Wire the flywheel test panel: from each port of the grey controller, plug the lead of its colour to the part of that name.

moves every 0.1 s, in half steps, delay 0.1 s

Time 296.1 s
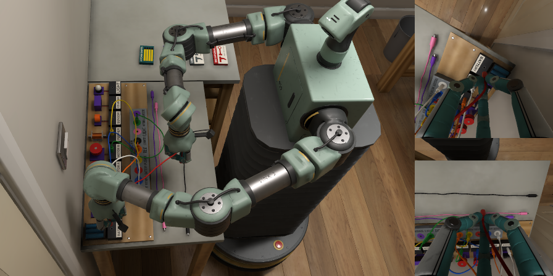C558 R519788410509600497459501409000t500488647i506505646m496504645e514737482 L469797361502600495459497409001t500512647i505495646m495496645e535727342

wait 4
L505494504
R501496504
hold
L503496503
hold
hold
L501506503
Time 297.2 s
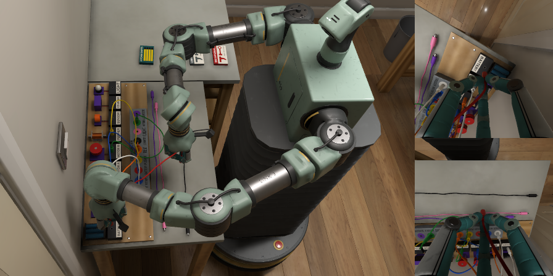C558 R518788410509600497459501409000t500488647i506505646m496504645e514737482 L470796361502600495459497409001t500512647i505495646m495496645e535727342

L501518504
L501530504
L501536504499500502500
L501532503
L503526503
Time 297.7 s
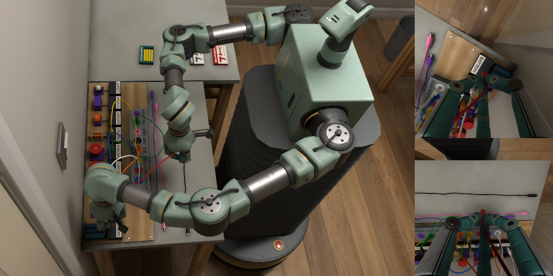C558 R518788410509600497459501409000t500488647i506505646m496504645e514737482 L469803361502600495459496409001t500512647i505495646m495496645e535731343

L503516503
L503512503
L503512503
L503516503
L504520501
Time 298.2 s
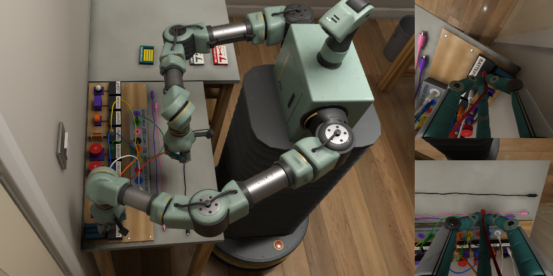C558 R519788410509600497459501409000t500488647i506505646m496504645e514737482 L469807362501600495459496409001t500512647i505495646m496495645e535733344

L504524501
L504526501
L504524501
L504520501
L504516501
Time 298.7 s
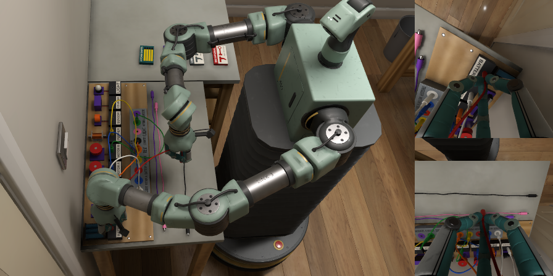C558 R519788411509600497459501409000t500488647i506505646m496504645e514737482 L469808362501600495459496409001t500512647i505495645m496495645e535735345

L504510501
L504506501
L504504501
hold
hold
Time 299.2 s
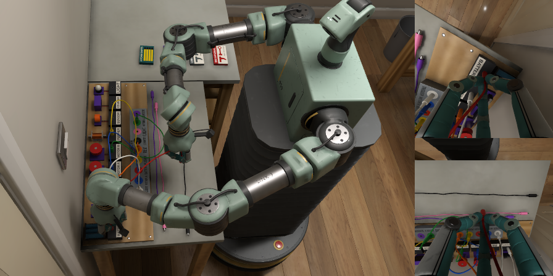C558 R518788410509600497459501409000t500488647i506505646m496504645e514737482 L469808362502600495459496409001t500512647i505495646m496495645e535734345

Lt500504499i504498500m496498500
hold
Lt500505499
Lt500505499i504498500m496498500
Lt500505499i504498500m496498500
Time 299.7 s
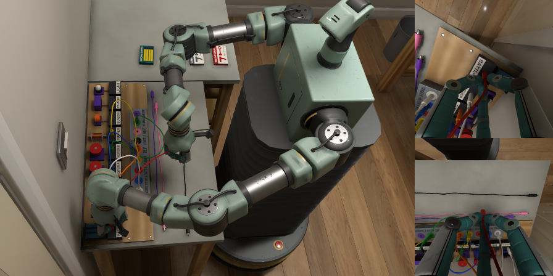C558 R518788410509600497459501409000t500488647i506505646m496504645e514737482 L469809362502600495459496409010t500517645i509493645m492493645e535735345

Lt500505499i504498500m496498500
L504496501t500508501i504498500m496498500
Lt500510502i504499500m496499500
Lt500510502i504499500m495499500
Lt500509501i505498500m495498500
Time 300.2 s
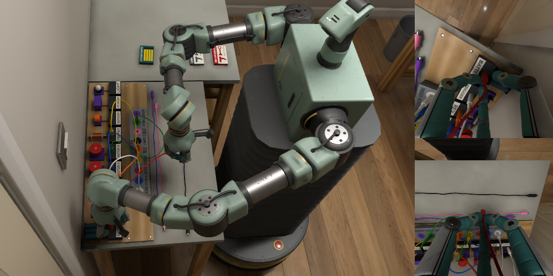C558 R518788410509600497459501409000t500488647i506505646m496504645e514737482 L469809361502600495459496409026t500530646i515491645m486491645e535735344

Lt500508500i505498500m495498500
Li506497501m494497501
Li506497501m494497501
Li506497501m494497501
L502492501i506497501m494497501
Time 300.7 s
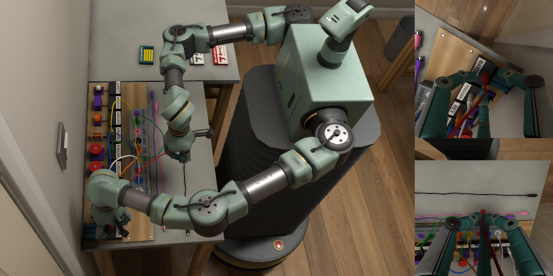C558 R518788410509600497459501409000t500488647i506505646m496504645e514737482 L469809361502600495459496409043t500537646i523487646m478487646e535735344

L503488499i506497501m494497501
L501484496i506497501m494496501
L501484496i506497500m494497500
L501484496i505497500m494497500
L501484496i505497500m494497500
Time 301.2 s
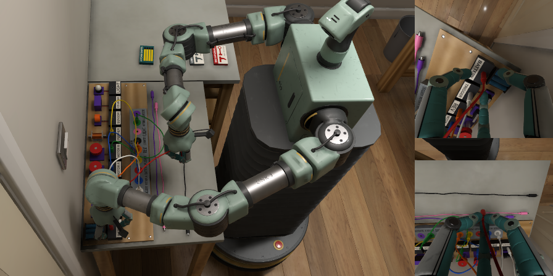C558 R518788410509600497459501409000t500488647i506505646m496504645e514737482 L469807360502600495459496409057t500537646i532482647m468482646e535734344

L501484496i505497500m495497500
L503484497502500501500
L503484499
L503484499
L501486498
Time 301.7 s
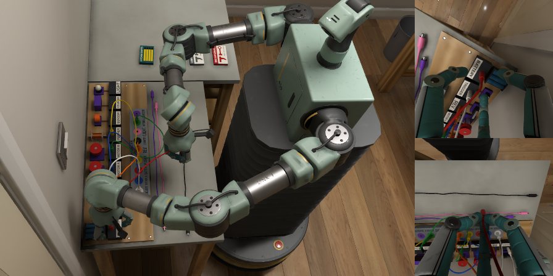C558 R518788410509600497459501409000t500488647i506505646m496504645e514737482 L469804359501600496459497409064t500537646i536480647m464480646e535732343

L501486496
L501484496
L501484496
L501484496
L501484496
